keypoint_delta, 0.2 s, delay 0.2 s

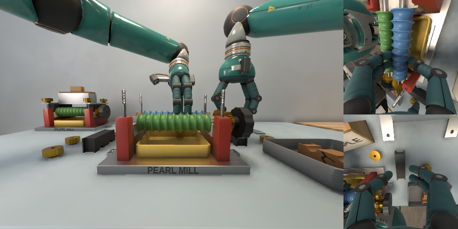R 173 30 317, 0 100 -1, 100 0 0, 35, tips 0 -26 145, 12 26 147, -12 26 147. L 22 29 263, 1 80 -60, 1 60 80, 31, tips 0 24 144, 12 -24 146, -12 -24 146. Base. Head 1 6. Camera 107, 0 10 99, 100 0 0

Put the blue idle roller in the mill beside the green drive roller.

R500500500495500500504500500t500500500i500500500m500500500 L499503500500492489500509511t500498500i500502500m500502500 B500500500 E499500
